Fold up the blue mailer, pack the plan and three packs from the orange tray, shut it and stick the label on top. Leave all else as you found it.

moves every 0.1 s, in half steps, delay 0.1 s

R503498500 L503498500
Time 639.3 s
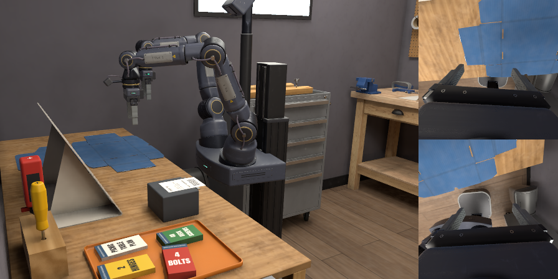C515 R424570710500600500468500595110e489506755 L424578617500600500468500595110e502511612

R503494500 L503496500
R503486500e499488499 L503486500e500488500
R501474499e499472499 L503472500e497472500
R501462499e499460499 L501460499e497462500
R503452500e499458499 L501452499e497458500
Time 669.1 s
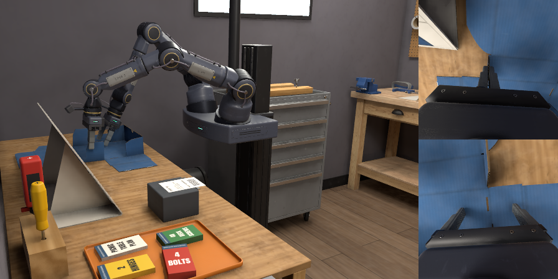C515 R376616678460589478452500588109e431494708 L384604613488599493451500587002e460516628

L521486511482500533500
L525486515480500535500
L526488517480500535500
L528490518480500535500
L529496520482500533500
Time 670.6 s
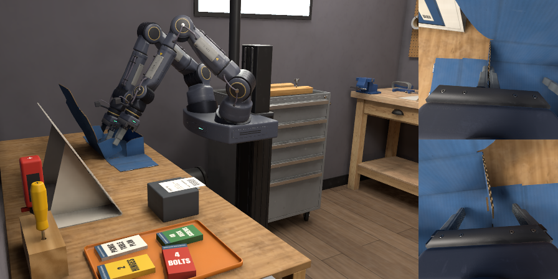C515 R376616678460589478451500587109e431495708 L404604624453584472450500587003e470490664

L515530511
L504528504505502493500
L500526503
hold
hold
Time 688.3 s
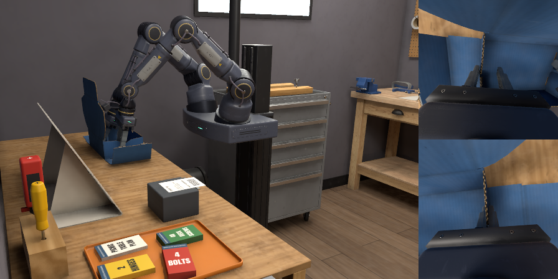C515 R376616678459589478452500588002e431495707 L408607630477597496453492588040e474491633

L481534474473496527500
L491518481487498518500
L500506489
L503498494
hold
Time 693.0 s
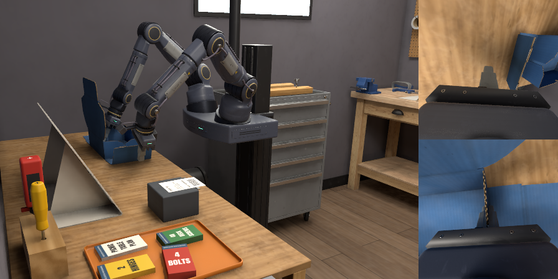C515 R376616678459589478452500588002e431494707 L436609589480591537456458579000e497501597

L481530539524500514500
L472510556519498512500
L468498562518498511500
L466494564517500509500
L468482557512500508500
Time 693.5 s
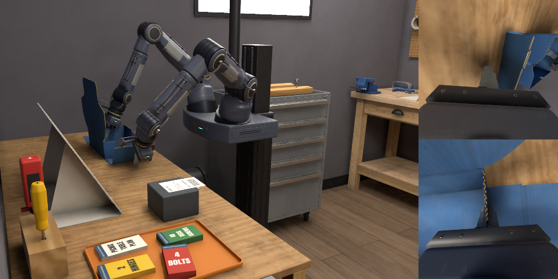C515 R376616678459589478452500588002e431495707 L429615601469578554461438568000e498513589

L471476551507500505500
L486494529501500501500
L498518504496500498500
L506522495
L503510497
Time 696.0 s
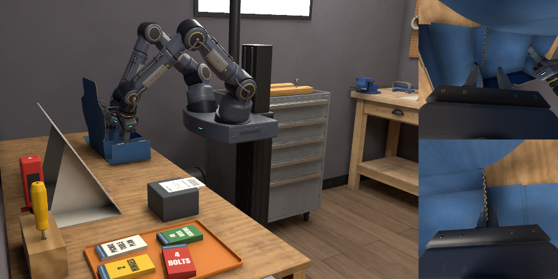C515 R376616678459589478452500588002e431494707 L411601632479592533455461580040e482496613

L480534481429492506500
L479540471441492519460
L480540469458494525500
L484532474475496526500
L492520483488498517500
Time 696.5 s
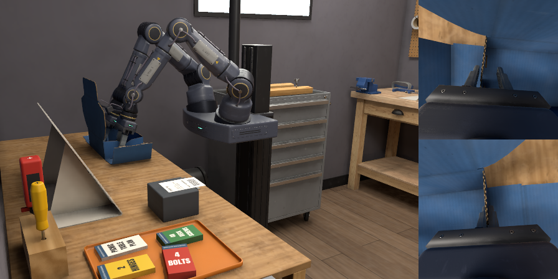C515 R376616678459589478452500588002e431495707 L405611627468593482451500587040e468492649

L500504492497500506500
L504498496
L503498497
L501498499
L500496500
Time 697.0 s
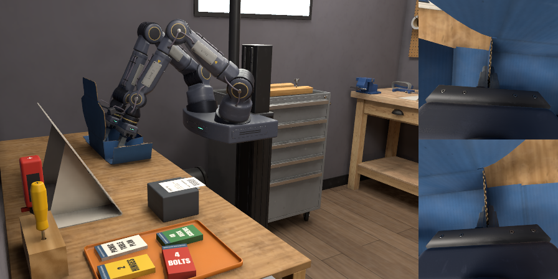C515 R376616678459589478452500588002e431495707 L405613625464591479450500587003e466494653

hold
L500496500
hold
L500496503
hold
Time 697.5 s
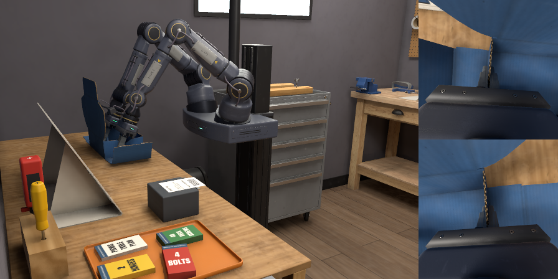C515 R376616678460589478452500588002e431494707 L405613625464591479450501587002e467494653

hold
hold
L501496501501502501516
L503494503
L510494507
L522494515
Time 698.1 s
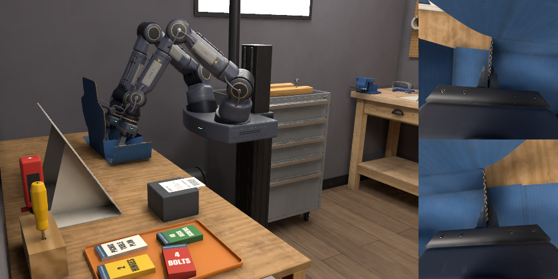C515 R376616678460589477452501588002e431494708 L405612625464591479451501587002e467493653

L534494525
L540496526
L520498531
L500488530
L495452515
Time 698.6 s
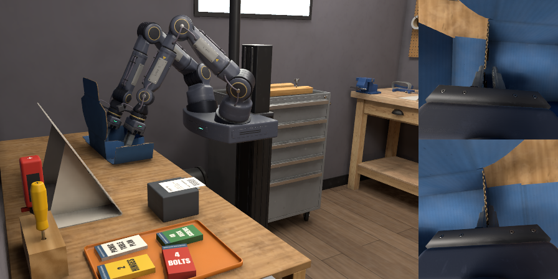C515 R376616677460589478451500587002e431495707 L412611631463591479451500587018e470490658

L500416503501500499500
L511416482510500493500
L521436461519502485500
L532462438529504479500
L541482421538504473482
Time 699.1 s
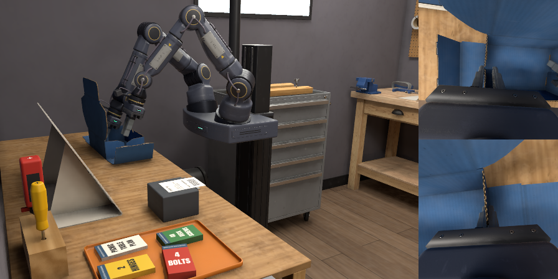C515 R376616677460589478451500587002e431495707 L414594629468594486451496587018e482479649

L544492415541506473500
L544498415542506478500
L547510416539504492500
L547526418537502507500
L529556452532500517500
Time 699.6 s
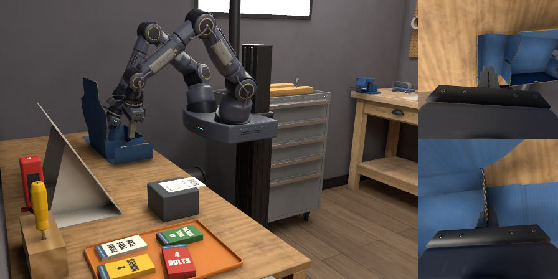C515 R376616677460589478451500587002e431494707 L426592606487596523453474584000e491487615

L506586492528500515500
L489598521519500512500
L482592536510500507500
L482556536503500503500
L485522531
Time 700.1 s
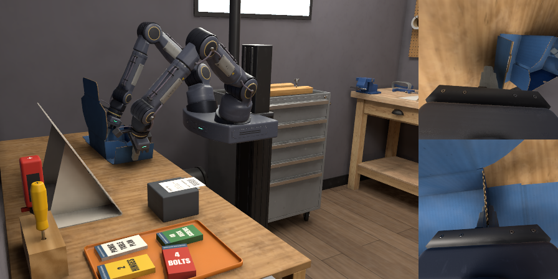C515 R376616677460589478451500587002e431494708 L427613604476587543458450576000e491505598

L488502522500498500500
L491498519
L491492522508500506500
L488486525517502509500
L489480526521502511500
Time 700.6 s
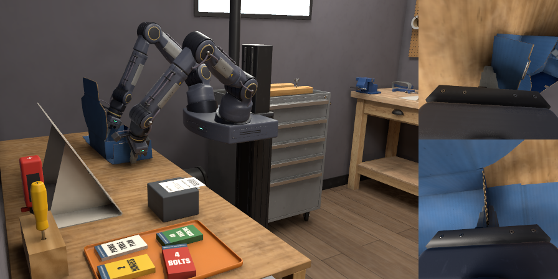C515 R376616677460589478451500587002e431494708 L424616608474586545458448575000e489507598

L488476528522500512500
L486472532519500509500
L483468538514502506500
L478468544506502503500
L478472547499502499500
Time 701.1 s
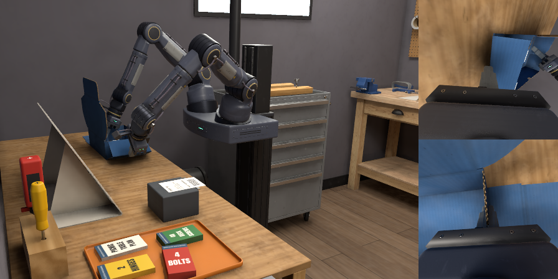C515 R376616678460589478452500588002e431495708 L423609611467576557463435566000e494508594

L483484540
L489500532
L495510524501502499500
L495512521
hold
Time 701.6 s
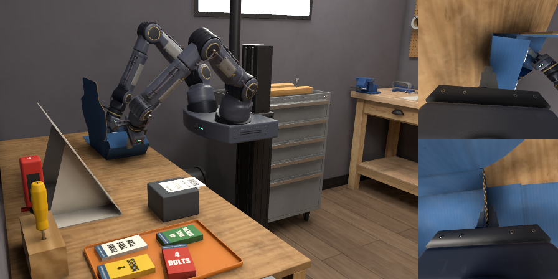C515 R376616678460589478452500588002e431495708 L420603615468577555462436567000e494504597

hold
L494500532501500499500
L494488544501498499540
L494490546
L494496541500500497500
L491500538
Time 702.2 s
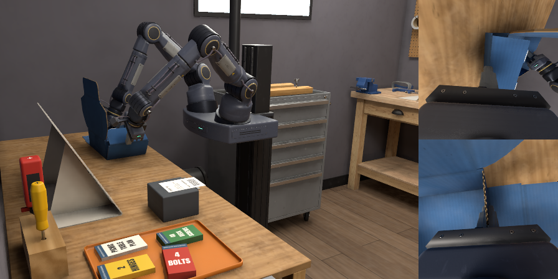C515 R376616678460589478451500587002e430494708 L418600620466576555461435566000e494501599

L490498536
L484494536497502497500
L481494539489502494500
L480506537471500483500
L483518532451498474500
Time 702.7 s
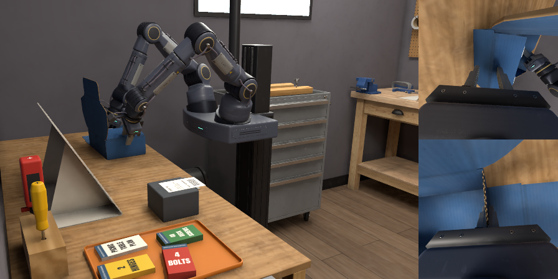C515 R376616678460589478451500587002e431494708 L414599629469579553460439568040e489498604

L482526516434496479500e429456650
L480530496425494490500e434468670
L478538482428492504500
L476544474440492517460
L481542471458496525500
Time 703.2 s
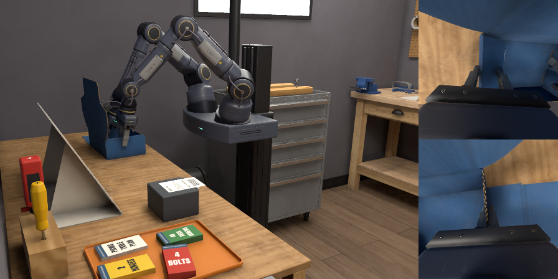C515 R376616678460589478451500587002e431495708 L409606631479598499450490586040e472490642

L484534474475498526500
L494518481488500517500
L502508485
L500502494499500501500
hold
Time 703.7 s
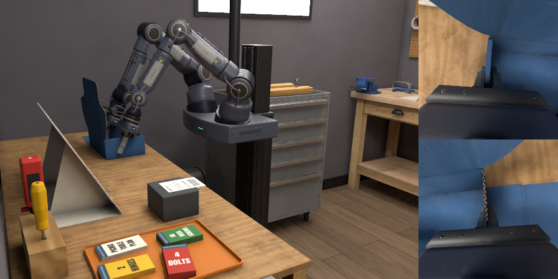C515 R376616678460589478452500588002e431495708 L407613625464591478449500586010e467494656

L499500501
L497498500
hold
L499496501
hold
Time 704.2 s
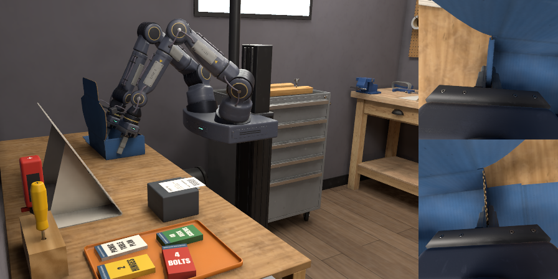C515 R376616678460589478452500588002e431495708 L407613625464591478449500586008e467494655

L497496503
hold
hold
L498506504501500501507
L498516504
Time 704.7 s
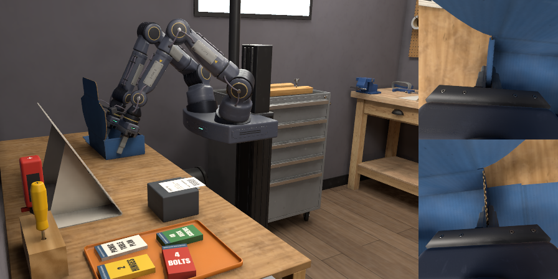C515 R376616678460589478452500588002e431495708 L407612625464591478449501586008e467494656

L498520504
L498526504500500500507
L498528504
L500528506
L498530504
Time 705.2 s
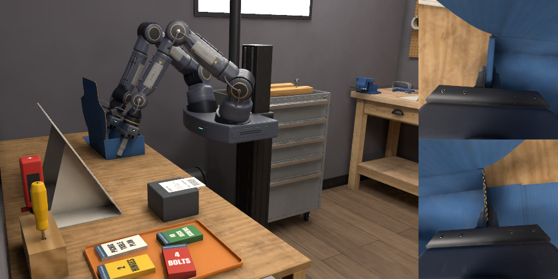C515 R376616678460589478452500588002e431495707 L406614625464590478449501586009e465495656

L498532504
L498532504
L498534504
L497532503498500504507
L497532503
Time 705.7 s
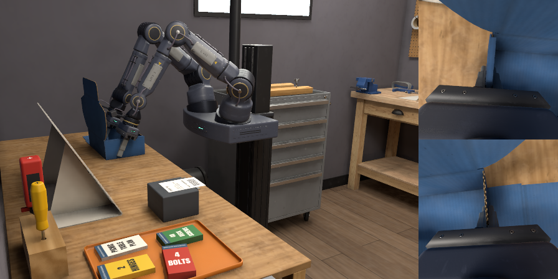C515 R376616678460589478452500588002e431495707 L407615625465591479449500586010e465496655

hold
hold
hold
hold
hold
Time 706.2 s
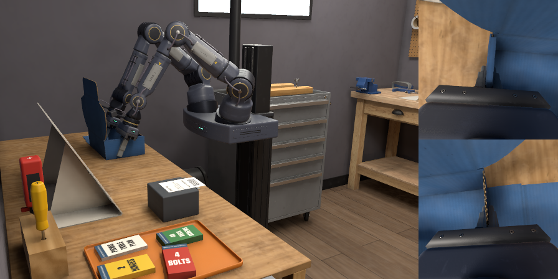C515 R376616678460589478452500588002e431495707 L407616625465591479449500586010e465496655

R501520501500500500528 L497532503498500504490
L497528503
R501518501 L497522503
R503512500 L497518503
R507506493 L496514504
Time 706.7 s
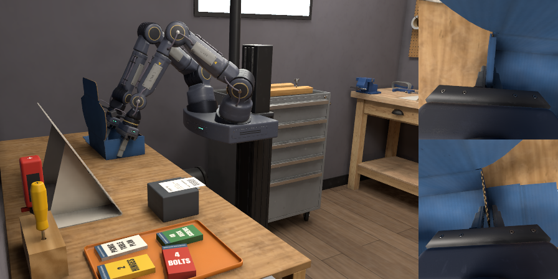C515 R375616679460589479453499588025e431495708 L407616625465591479449500586009e465496655

R504504496
R503496500
R503460503
R503418503
R504396504
